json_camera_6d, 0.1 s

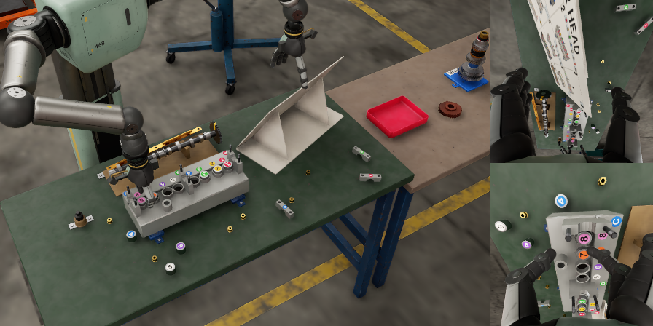R -306 101 1714, 1 69 73, -53 -61 58, 48, tips 0 -34 145, 23 102 129, 0 32 146, -23 103 129. L 153 -301 1852, 1 71 71, 53 60 -60, 126, tips 0 76 145, 23 -74 147, 0 -74 147, -23 -74 147. Base. Camera 1438, 0 -70 -72
{"right": {"position": [-0.306, 0.101, 1.714], "rotation": [-0.848, 0.389, -0.361, -0.531, -0.614, 0.584], "gripper": 0.048, "thumb": [0.000, -0.034, 0.145], "index": [0.023, 0.102, 0.129], "middle": [0.000, 0.032, 0.146], "ring": [-0.023, 0.103, 0.129]}, "left": {"position": [0.153, -0.301, 1.852], "rotation": [0.850, -0.377, 0.368, 0.527, 0.601, -0.601], "gripper": 0.126, "thumb": [0.000, 0.076, 0.145], "index": [0.023, -0.074, 0.147], "middle": [0.000, -0.074, 0.147], "ring": [-0.023, -0.074, 0.147]}, "base": [0.000, 0.000, 0.000]}

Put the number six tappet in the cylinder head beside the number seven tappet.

{"right": {"position": [-0.277, 0.114, 1.689], "rotation": [-0.963, 0.200, -0.179, -0.268, -0.698, 0.664], "gripper": 0.048, "thumb": [0.000, -0.034, 0.145], "index": [0.023, 0.102, 0.129], "middle": [0.000, 0.031, 0.146], "ring": [-0.023, 0.103, 0.129]}, "left": {"position": [0.154, -0.300, 1.852], "rotation": [0.850, -0.377, 0.368, 0.527, 0.601, -0.601], "gripper": 0.126, "thumb": [0.000, 0.076, 0.145], "index": [0.023, -0.074, 0.147], "middle": [0.000, -0.074, 0.147], "ring": [-0.023, -0.074, 0.147]}, "base": [0.000, 0.000, 0.000]}
